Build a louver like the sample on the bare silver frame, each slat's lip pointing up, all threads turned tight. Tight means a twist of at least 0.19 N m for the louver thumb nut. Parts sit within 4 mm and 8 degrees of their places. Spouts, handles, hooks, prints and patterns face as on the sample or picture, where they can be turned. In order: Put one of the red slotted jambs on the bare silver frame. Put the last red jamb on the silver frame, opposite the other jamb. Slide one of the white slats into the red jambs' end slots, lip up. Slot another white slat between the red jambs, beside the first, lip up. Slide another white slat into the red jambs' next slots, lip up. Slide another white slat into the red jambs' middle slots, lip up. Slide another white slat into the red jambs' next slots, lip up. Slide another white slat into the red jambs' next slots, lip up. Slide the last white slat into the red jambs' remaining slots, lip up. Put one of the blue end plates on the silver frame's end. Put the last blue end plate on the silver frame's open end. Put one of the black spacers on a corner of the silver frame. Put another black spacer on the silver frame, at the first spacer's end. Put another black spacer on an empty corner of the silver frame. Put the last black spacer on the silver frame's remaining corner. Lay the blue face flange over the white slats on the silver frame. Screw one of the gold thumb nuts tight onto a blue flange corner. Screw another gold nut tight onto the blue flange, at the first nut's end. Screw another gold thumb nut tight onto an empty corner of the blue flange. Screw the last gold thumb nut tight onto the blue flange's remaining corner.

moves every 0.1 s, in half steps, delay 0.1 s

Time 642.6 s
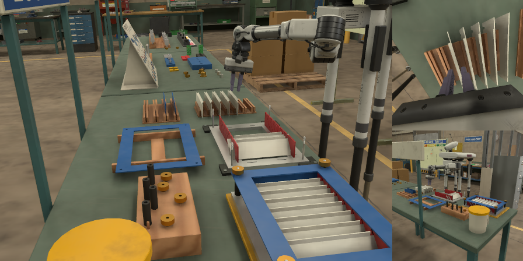C521 R537601626484599498402484491018e609536562

R498502510501496503500
hold
hold
hold
R496516498
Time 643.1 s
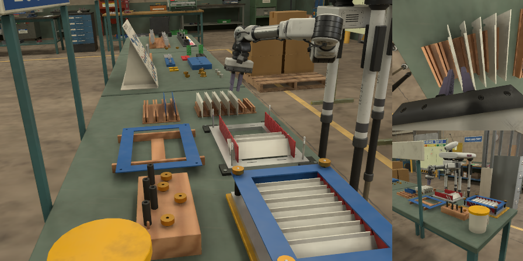C521 R536601628483598498402482488018e607535563

R494532498
R492546499
R491550500
R491546500
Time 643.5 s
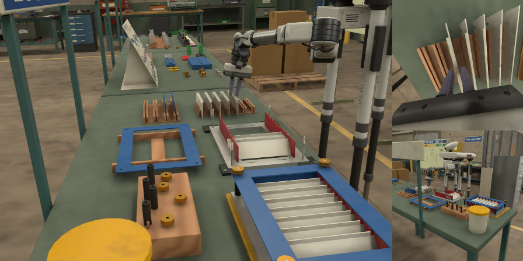C521 R535608628483598498402483488018e606537562

R494536498
R496520498
hold
hold
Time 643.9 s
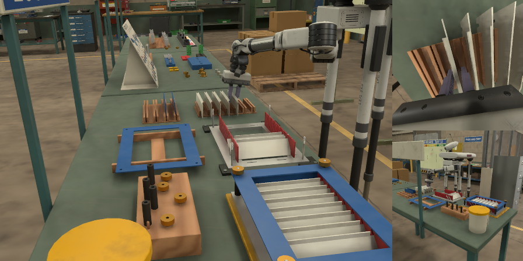C521 R534614628483598498402483488018e603541562

R500500500500500500482
hold
hold
hold
hold
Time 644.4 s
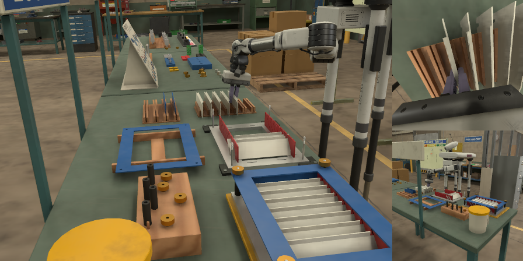C521 R534614628483598498402483488006e603541562

hold
R500498500
R500482500
R500458500
R500428500e510474507
R499408497e517468505
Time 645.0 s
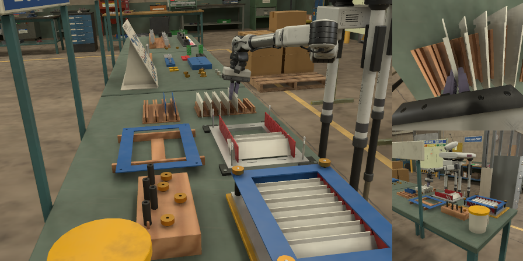C521 R534609628483598498402483488006e604539562

R502412481500510496500e523476501
R506432461500520489500
R509462445500530485500
R507486438499534482500
